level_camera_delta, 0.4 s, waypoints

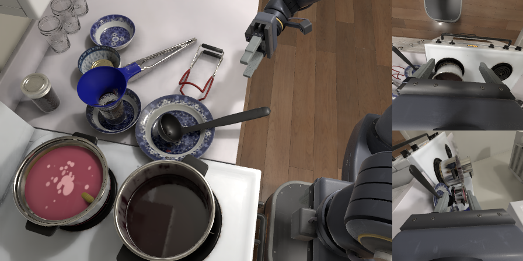R 133 591 472, -49 16 -86, -28 -96 -2, 44. L 168 469 56, 0 100 0, -19 0 -98, 110. Camera 1678, 1 89 45, 100 -1 0

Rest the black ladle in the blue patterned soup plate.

done
